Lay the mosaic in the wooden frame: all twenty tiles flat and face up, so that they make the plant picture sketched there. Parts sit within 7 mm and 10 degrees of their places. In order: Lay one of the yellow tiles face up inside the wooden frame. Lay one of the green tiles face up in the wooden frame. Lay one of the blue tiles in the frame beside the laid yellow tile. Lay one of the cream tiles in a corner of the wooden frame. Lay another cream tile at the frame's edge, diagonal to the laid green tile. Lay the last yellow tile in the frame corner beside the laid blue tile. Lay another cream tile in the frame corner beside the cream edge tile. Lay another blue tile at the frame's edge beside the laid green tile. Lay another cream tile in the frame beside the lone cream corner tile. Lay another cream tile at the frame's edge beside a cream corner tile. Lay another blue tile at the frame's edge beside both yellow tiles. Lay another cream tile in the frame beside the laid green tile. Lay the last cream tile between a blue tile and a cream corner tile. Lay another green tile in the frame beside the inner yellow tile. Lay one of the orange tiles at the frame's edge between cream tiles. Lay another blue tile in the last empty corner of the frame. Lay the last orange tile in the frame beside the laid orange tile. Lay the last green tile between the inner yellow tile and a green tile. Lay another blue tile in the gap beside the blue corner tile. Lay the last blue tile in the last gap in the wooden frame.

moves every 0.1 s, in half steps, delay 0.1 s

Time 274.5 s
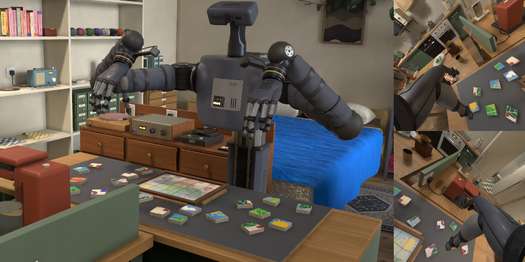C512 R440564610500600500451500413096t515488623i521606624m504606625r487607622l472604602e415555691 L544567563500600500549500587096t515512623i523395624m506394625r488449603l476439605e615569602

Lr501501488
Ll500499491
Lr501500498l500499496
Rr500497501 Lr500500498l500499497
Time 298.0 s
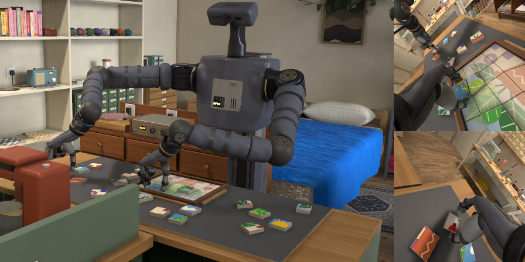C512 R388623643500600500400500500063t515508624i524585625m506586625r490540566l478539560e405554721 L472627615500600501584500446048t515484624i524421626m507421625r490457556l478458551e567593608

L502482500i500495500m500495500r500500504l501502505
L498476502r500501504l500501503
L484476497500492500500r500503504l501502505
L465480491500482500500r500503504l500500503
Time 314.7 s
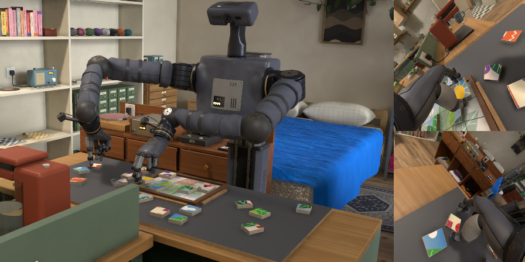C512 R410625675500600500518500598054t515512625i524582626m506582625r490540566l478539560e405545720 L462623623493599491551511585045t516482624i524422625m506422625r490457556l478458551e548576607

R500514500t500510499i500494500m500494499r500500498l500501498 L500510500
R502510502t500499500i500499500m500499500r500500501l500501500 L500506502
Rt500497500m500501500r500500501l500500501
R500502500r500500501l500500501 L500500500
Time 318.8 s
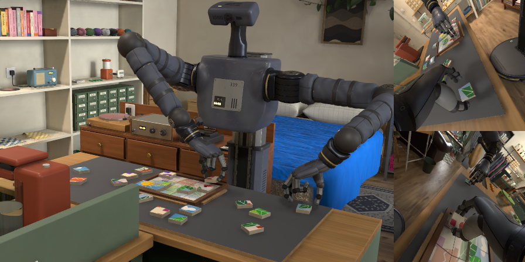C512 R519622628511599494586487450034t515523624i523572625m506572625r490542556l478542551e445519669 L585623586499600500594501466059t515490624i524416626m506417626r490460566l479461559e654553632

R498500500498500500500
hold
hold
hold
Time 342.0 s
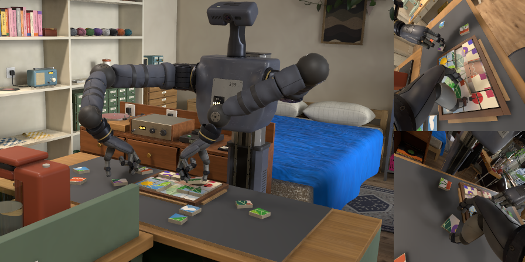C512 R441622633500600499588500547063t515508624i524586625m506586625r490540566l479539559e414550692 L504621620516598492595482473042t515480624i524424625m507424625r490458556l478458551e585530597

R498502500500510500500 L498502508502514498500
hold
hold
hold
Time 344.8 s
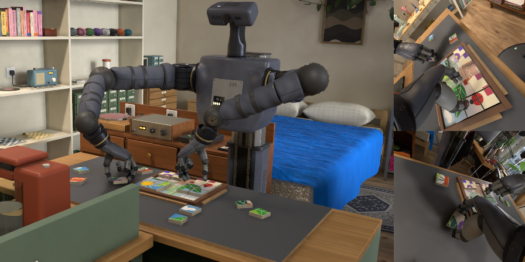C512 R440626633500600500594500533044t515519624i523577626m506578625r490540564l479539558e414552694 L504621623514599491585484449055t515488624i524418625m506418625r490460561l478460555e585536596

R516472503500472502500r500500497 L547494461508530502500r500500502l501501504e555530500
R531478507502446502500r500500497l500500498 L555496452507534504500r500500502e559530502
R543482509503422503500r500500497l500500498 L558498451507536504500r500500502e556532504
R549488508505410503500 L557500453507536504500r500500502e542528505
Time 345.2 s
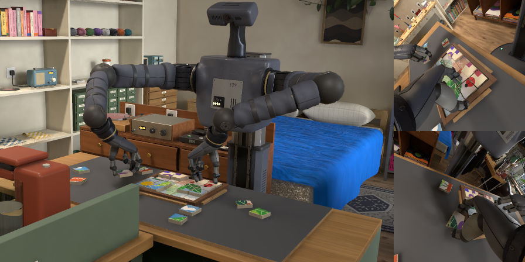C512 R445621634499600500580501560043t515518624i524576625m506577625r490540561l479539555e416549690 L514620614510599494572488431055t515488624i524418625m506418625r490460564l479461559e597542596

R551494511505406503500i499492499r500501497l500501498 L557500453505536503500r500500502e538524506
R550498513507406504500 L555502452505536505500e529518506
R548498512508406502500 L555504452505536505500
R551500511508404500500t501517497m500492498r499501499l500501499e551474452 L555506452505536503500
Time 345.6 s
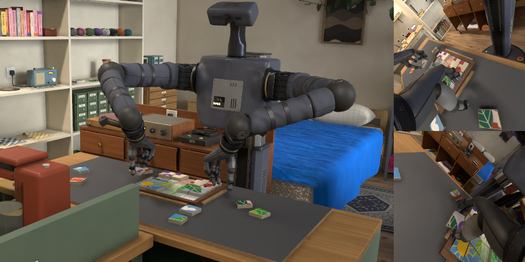C512 R456620636495600503520498598043t515518624i524577625m506577625r490541558l479540553e425546677 L526620603505600497551495414055t515488624i524418625m506418625r490460566l479461559e606547597

R551500511508404502500e555466452 L555510454505536503500
R553504511508406502500e554472458 L550512459503532505500
R550506513510408500500r500501499l500501499 L542512466501528504500
R543506511510418500500 L528510475502520502500
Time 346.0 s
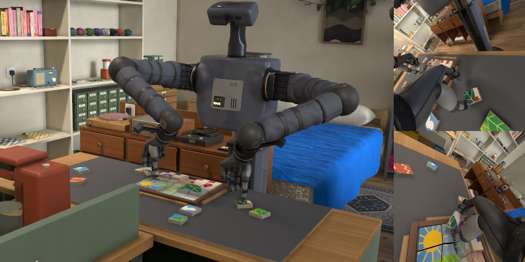C512 R465620639492600504457493590043t515518624i524577625m507577625r490541557l478541552e437541667 L537622595501600500530499405055t515488624i524418625m506418625r490460566l479461559e609550598

R537506510509430498500 L513508486500510500500
R525506507506452499500 L503504495
R514504503504474501500
R506502501502490500500
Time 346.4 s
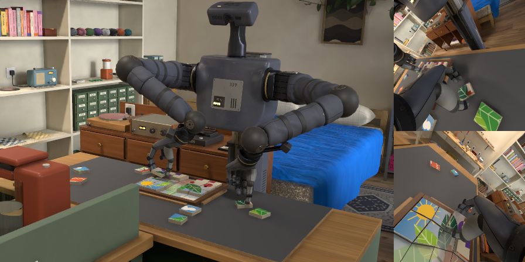C512 R474622641490599506416488553043t515518624i524577625m507577625r490542556l478542551e444539662 L541624591500600500520500402055t515488624i524418625m506418625r490460566l479461559e609551598

R502500500500498498500
hold
hold
hold
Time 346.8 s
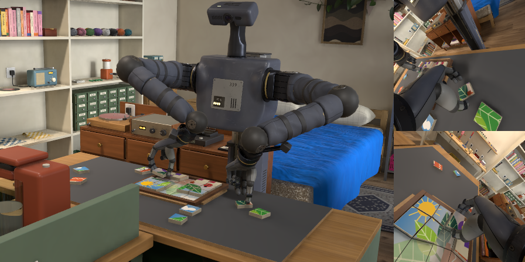C512 R474622641490599506415489551043t515518624i524577625m507577625r490542556l478542551e444539662 L541624591500600500520500402055t515488624i524418625m506418625r490460566l479461559e609551598

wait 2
R500506500500500502500 L502508500t500498500i500501500m500501500
R500510500 L504516501t500493500i500504500m500503500r500500499l500500499
R500512498 L504520501t500498500i500501500m500501500r500500501l501500500
R500512498 L502520500t500493500i500504500m500504500r500500499l500500499
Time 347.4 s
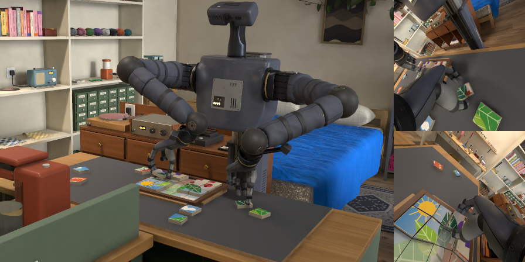C512 R474623641490599506415488551043t515518624i524577625m507577625r490542556l478542551e445540662 L541625591500600500520500402054t515488624i524419625m506419625r490460566l479461559e609552598

R502510500 L500516500t499500500i500502500m500502500r500500501l500500501
R500508502 L498510500t500495500i500503500m500502500r500500499l500499500
Lt500502500i499500500r500500501l500500501
Li500499500
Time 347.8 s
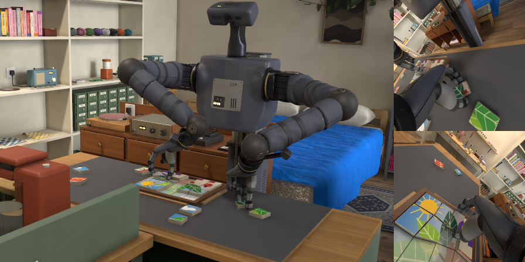C512 R474626640489599506415488551043t515518624i524577625m507577625r490542556l478542551e445542661 L541629591500600500520500402045t515482624i524423625m506422625r490460566l478461559e608554597

L502500500i500499500
hold
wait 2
R500502500t501509499i499496500m500496500 L498500502t500491500i500508500m500508500
Rt499500500i500499500m500499500 L496500501t500497500i500501500m500501500
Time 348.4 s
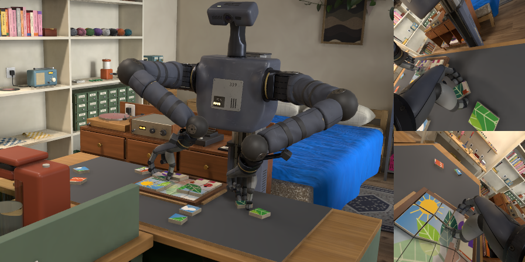C512 R474626640490599506415488551043t515518624i524577625m507577625r490542556l478542551e445542661 L541629591500600500520500402047t515484624i524422625m506423625r490460566l478461560e608554598

R502502500t500498500i500501500m500501500 Lt500492499i500503499m500503499r500500499l501500499
Rt500497500i500503500m500503500 Lt501487497i499506499m500506498r500500497l501500497
R500498500t500497500i500504500m500504500 Lt501484497i499509499m500509498
R500494500t500492500i500507500m500507500r500499502l500499501 Lr500500497
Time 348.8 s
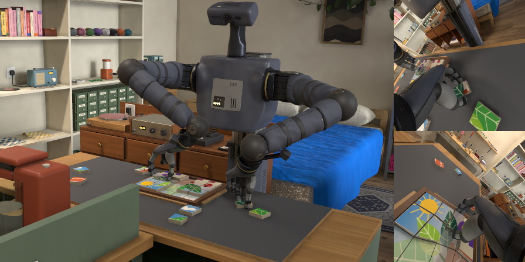C512 R474626640490599506415488551047t515516625i524578625m507579626r490542556l478542551e445542661 L541629591500600500520500402034t515476624i523427625m506427624r490460565l479461559e608554597

R500482500i500504500m500504500r500497503l500500503 L500498500t501488497i500507499r500500497l501499497
R498474502t500496500r500499506l500499503 L500494500t501487497i500508499m500507499
R486478499498506500500r500499504l501497504 L500482500t501486497r500500497
R470486498498514500500r500500503l501498505 L498472502m500508498r500500497l500500498
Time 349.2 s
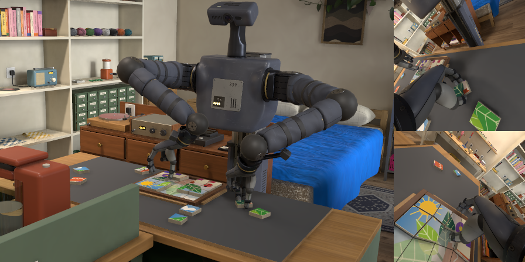C512 R474623640490599506415488551060t515509625i524584626m507584626r490540560l478541554e445540662 L541629591500600500520500402031t515474624i524429625m506429625r490460561l479460555e608554597

R440490493496526499500r500500502 L486470509502496502500e504484499
R414492492494538499500r500500502 L471474522502488502500r500499497l500500498e500488500
R402496489494544499500r500500502l500500502 L444478543503474505500e498490502
R398498488495544497500r500500502 L419482562507464508500e494494499
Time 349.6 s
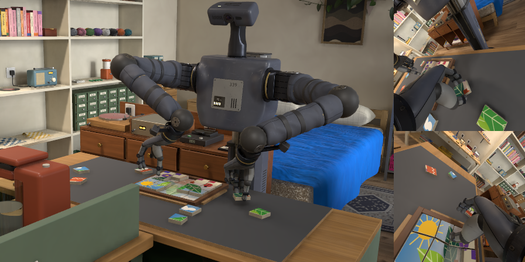C512 R462620639491600505426490567060t515509625i524584626m507584626r490540563l479539558e436538668 L538623594499600500525501403031t515475624i524429625m506429625r490460558l479460553e609551598

R398498490495546497500r500500502 L407488572508460510500r499499499l500499499e485504495
R398500490494546499500 L402492575508456510500e479508493
R398502488494544499500 L402498575510456508500e471504492
R398504488495544497500 L404502576510456508500r500498499l500499499e459498491
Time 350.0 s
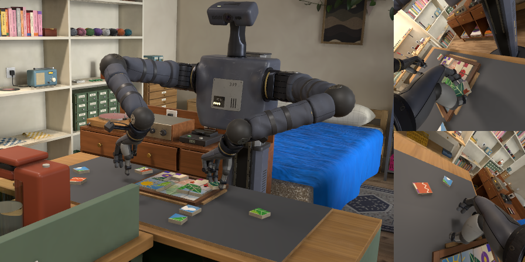C512 R440620636495600503454495589060t515509625i524584626m507584626r490540566l478539560e426540677 L518620608493600504552507415031t515475624i524429625m506429625r490459557l478459552e605551597

R398506488497546497500 L402504575510456508500e453494490
R400510489497544497500 L404504576510456508500e439486491
R410510489497540497500 L414506568510462508500e426476494
R424512492497534497500 L427506556511468506500
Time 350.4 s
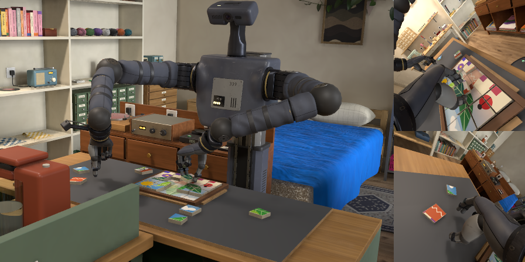C512 R417621634499600501487498599060t515509625i524584626m507584626r490540566l478539560e423544680 L497620625486599508576516437031t515475624i524429625m506429625r490457556l478458551e593549595

R450510493498522500500 L448504540507476506500
R472506496498512502500 L473502523503486503500
R490502498 L490502510
R498498500500502502500
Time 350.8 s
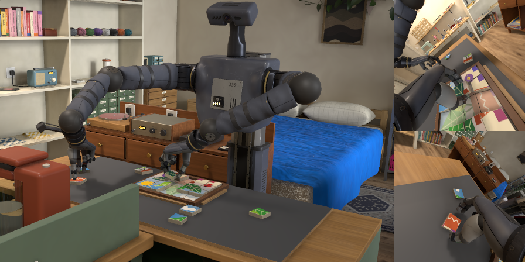C512 R405624632500600500506500600060t515509625i524584626m507584626r490540566l478539560e424550678 L484621634481598511585522453031t515475624i524429625m506429625r490457556l478458551e580542595

L500500500500500502500
hold
hold
hold
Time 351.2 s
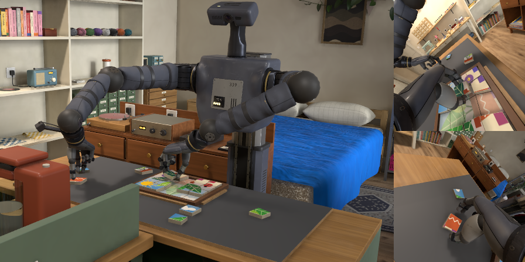C512 R405623632500600500507500600060t515509625i524584626m507584626r490540566l478539560e424551678 L484622635480597511586522453031t515475624i524429625m506429625r490457556l478458551e579542595

hold
R502508498500502500500t500502500i500499500m500498500 L502506498
R502516498t501507500i499496500m500496499r500501499l501500499 L502512498502500500500
R500520498500502500500t500502500i500499500m500499500r500501500l501500500 L502512500
R500520500500502500500t500508499i500496499m500496499r500500499l500500499 L500512500
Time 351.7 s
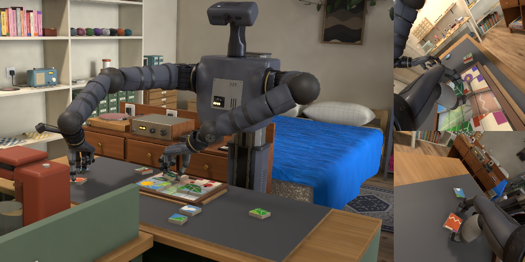C512 R405625632500600500507500600056t515511625i524583626m507582625r490540566l479539560e425552677 L484623635480597511585523453031t515475624i524429625m506429625r490457556l478458551e580543595

R502514500t500499500i500501500m500501500r500500501l500500501 L500510500500500502500
R500510500t500498500 L500506500
Ri500502500 L502502500
hold
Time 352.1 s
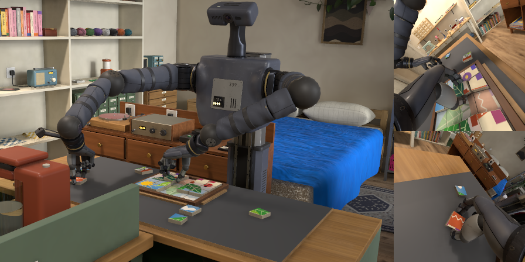C512 R405628632500600500508500600051t515515624i524581625m507581625r490540565l479539560e426554677 L484625634479597511585524454031t515475624i524429625m506429625r490457556l478458551e580546594

hold
Rl500500499
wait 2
R500500500t500509500i500492500m500492500 L500502500t501493499i499504499m500504499
R498500502t500502500i500499500m500499500 Lt501500500i500501500m500501500
Rt500507499i500497500m500497499r500500499l500500499 L500502502t500501500i500498500m500498500
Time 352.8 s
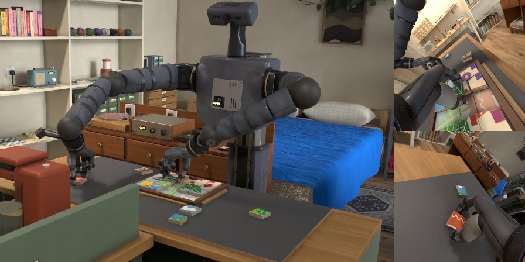C512 R405629632500600500508500600052t515513625i524581625m507581625r490540566l479539559e426554676 L485625634479597511585524454031t515475624i524429625m506429625r490457556l478458551e580546594

Rt500504500i500495500m500495500r500499500l501500500 Lt500502500i500497500m500497500
R500500500t500504500i500495500m500495500 L500498500t500503500i500496500m500496500
Rt500503500i500495500r500500501l500500501 L500494500t500509500i500493500m500493500r500501502l500501501
R500498500t500504499i500499500m499500500 L500484500t500514500i500489500m500489500r500503503l501503503
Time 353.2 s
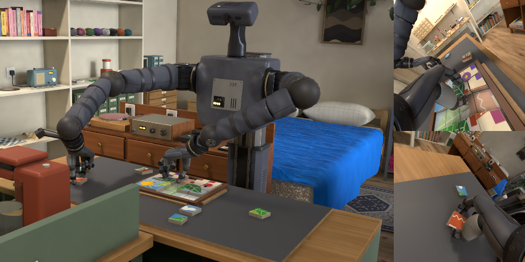C512 R404629632500600500508500600042t515518625i524575625m507575625r490540566l479539559e426554677 L484625635479597511585524453037t515478624i524426625m506426625r490457556l478458551e580546594

R500494500t501510498i499497499m499497499r500501498l500501498 L502476498r500502506l501502505
R500484500t501516497i499494499m500494498r500500497l501500497 L504478491500500498500r500501504
R504474501500498500500i499493499m500493498r500500497l501500497 L505486478l500500502
R516470501500488500500t501515497i500491499m500492498r500500497l501500497 L511492457497502495500r500500502l500499503e529514498
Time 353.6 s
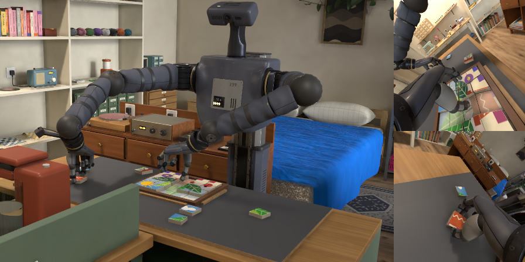C512 R404627632500600500508500600040t515520624i523576625m506575625r490540565l479539558e425553677 L485621634480597511585523453060t515491624i524416625m507416625r490459561l479461555e581544595

R535472501500474498500r500500497 L517494440495502493500e533514499
R565478504502448498500r500500497l500500498 L519494432495502493500r500500502e533516499
R593482506503426497500i499492499r500500497l500500498 L519496430495504493500r500500502l500500501
R611488507503414497500 L521500429495504495500r500500502
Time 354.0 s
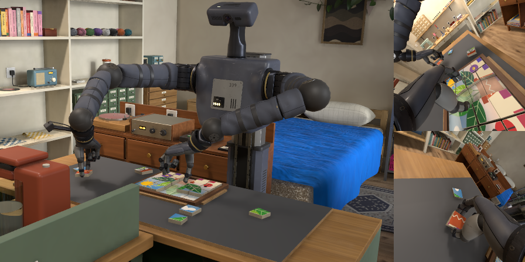C512 R412622632500600501486499599039t515520624i524575625m506575625r490540561l479539555e423546680 L488620622484598509586518452062t515492624i524415625m507415625r490459563l478460558e588548594

R617494509503408497500r500501497l500501498e504482499 L521500429495504493500r500500502l500501501e514508501
R619496509503404495500e519464488 L519498428495504493500e506500499
R617498509504404493500 L518500426495502493500
R619498509502406492500r499501498l500501499 L520502427495502493500l501500501
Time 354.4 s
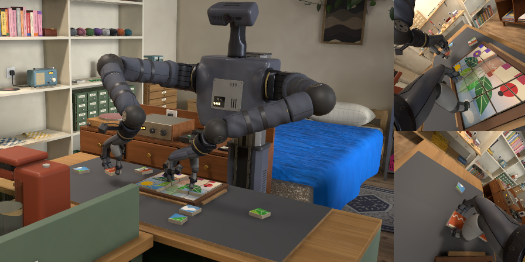C512 R438620634502600503425499567039t515520624i524575625m506575625r491541558l479540553e425538679 L493620606489599506585512448062t515492624i524415625m507415625r490460565l478461559e591550594

R621500509502406492500 L520504427495504493500
R617500509500406490500 L519506428496504491500
R617502509500406490500r500502499l500501499 L517508430494504491500e480500498
R617504509500406490500 L516512436493502492500e479502502
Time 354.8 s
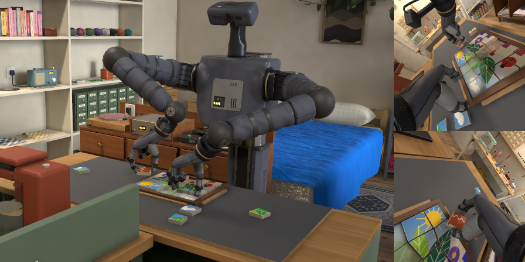C512 R464620636504600506400504499039t515521624i524575625m506575625r490542556l478541551e431533674 L497620589495600503584506446062t515492624i524415625m507415625r490459566l479461560e590552594

R615506508500406490500 L514512444495502495500e485508501
R605506508498416489500e514522483 L512510462e485508501
R591506507498428489500e507528487 L507508479498502498500
R560506505498450491500 L500504490
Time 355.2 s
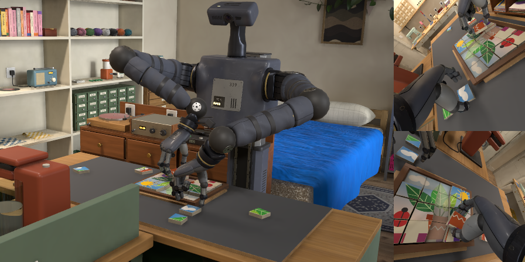C512 R489621638505599509425510435039t515521624i524575625m506575625r490543556l478542551e437533669 L501623577499600501583501444062t515492624i524415625m507415625r490459566l479461560e587554594

R535504501499472496500
R516504501500488498500
R504502499500498498500
R498500500
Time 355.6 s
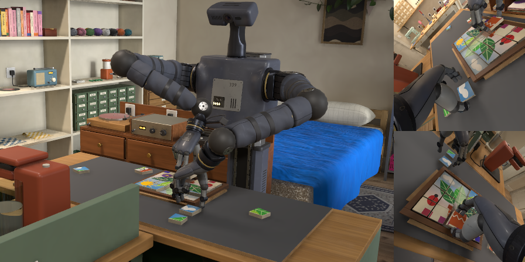C512 R499622639506599510445512417039t515521624i524575625m506575625r490543556l478542551e439535667 L501624576500600500583500444062t515492624i524415625m507415625r490459566l479461560e586554594

hold
hold
hold
hold
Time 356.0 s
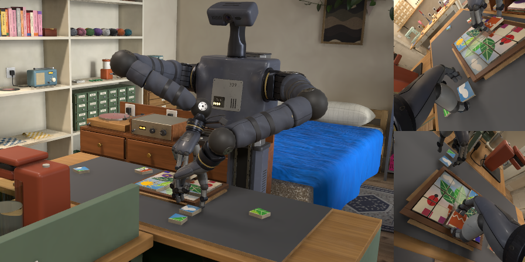C512 R499622639507599510445512418039t515521624i524575625m506575625r490543556l478542551e438535667 L501624576500600500583500444062t515492624i524415625m507415625r490459566l479461560e586554594

R502504500498498500500 L502508500500498500500t500497500i500501500m500501500
R502510500496498501500 L502516502t500492500i500504500m500504500r500500499l500500499
R502514500498498502500 L502520502t500497500i500501500m500502500r500501500
R502512500 L500520500t500492500i500505500m500505500r500500499l500500498
R500510500e496514499 L500516500t500502500i500499500m500499500r500500501l500500501
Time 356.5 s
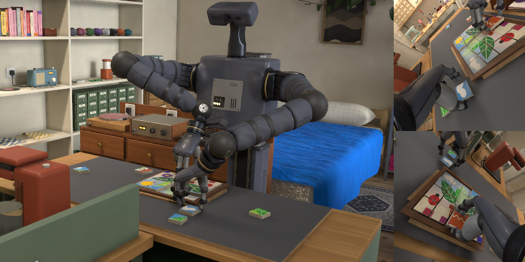C512 R499624639506599509446511417039t515521624i524575625m506575625r490543556l478542551e439536666 L501626576500600500583500445054t515487624i524418625m506418625r490460565l479461559e586555594

R500506500e494522501 L500510502i500499500m500499500l500500501
Re491520502 Li500498500
Re489518504
R500500500
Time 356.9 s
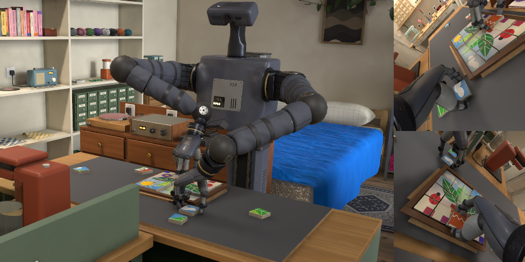C512 R499625639506599509446511417039t515521624i524575625m506575625r490543556l478542551e438540666 L501629576500600500583500445055t515487624i524417625m507418625r490460566l479461560e586557594

L500502500
hold
R500500500
Rt500511498i499494499m500494499 Lt500495500i500504500m500504500
R500502500t500504500i500498500m500498500 Lt500489500i500512500m500511500
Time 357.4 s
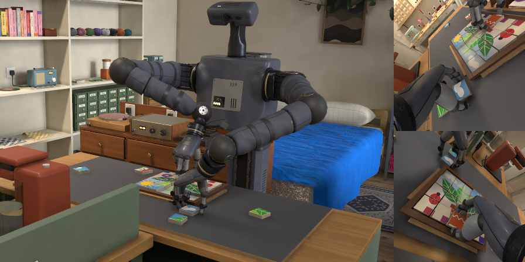C512 R499625639506599509446511417039t515521624i524575625m506575625r490543556l478542551e437542667 L501629576500600500583500445056t515488624i524417625m507418625r490460566l479461560e586557594

Rt500499500i500501500m500501500 L498500498t500495500i500502500m500502500r500500499
R500502500t500498500i500502500m500502500 Lt500489498i499505499m500504499r500500497l500500498
R500500500t500497500i500504500m500503500 Lt501484497i499505499m500505498l501500497
R500498500t500496500i500504500m500504500 Lt501486497i499508499m499507498r500500497
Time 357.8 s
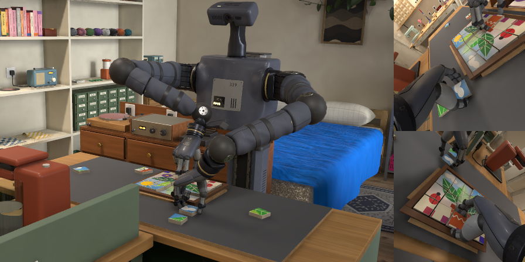C512 R499626638506599509446511417043t515518624i524577626m506577625r490543556l478542551e437542667 L501629576500600500583500445045t515482624i524423625m507422625r490460565l478461559e585557594

R500492500t500491500i500508500m500508500r500498504l500498504 Lt501487498i499509499m499509498r500500497l501499497
R500482500i500506500r500499504l500499503 L500498500r500500497
R498476502r500498507l501498506 L500494500t500486498r500500497l500500498
R490480508500510502500r500500504l500500503 L500482500r500500497l500500498
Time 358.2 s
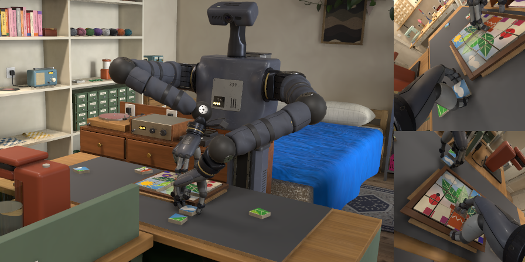C512 R499625638506599509446511417055t515512624i524583626m506582625r490542558l478541553e437541667 L501629576500600500583500445042t515480624i523424625m506424625r490460562l479460556e585557594

R478486516500526502500r500500503l500500503 L500472502
R457490528501550506500r500500502l500500502 L500470508498498498500t501485497m500507499r500499497l500499498
R438492540500572508500r500500502 L500472520
R430494549500582508500e490498510 L498478538497496495500
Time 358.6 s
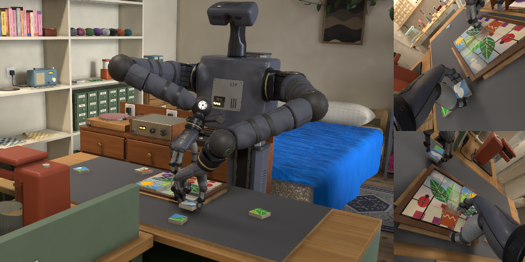C512 R494620642505600508429509430061t515509624i524585626m506585625r490541563l478540557e436539668 L501624576501600500584499445042t515481624i523424625m506424625r490460558l479460553e586554594

R426498550500586508500r500500502l501500501e487482514 L499482553495496493500r499499499l500499498e512462503
R424500549500588508500r500499501e486470517 L499490563495496493500e507462504
R426504550500590508500r500499501l500499501e479478524 L497498563495494493500e502466500
R424506549498590508500l500499501e461498537 L498504559497494493500r500498499
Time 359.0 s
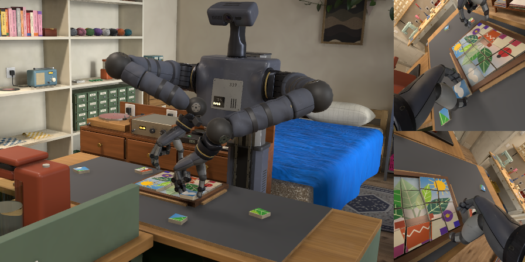C512 R480620651504600504403505478061t515509624i524585626m506585625r490541565l479540559e433536671 L501621585504600497585495447042t515481624i523424625m506424625r490459557l478459551e589547594

R424510549499588506500e451512549 L498506549497496493500
R433512545499578504500 L497506534497498495500
R445512537499566504500 L498504520
R464510525499544504500
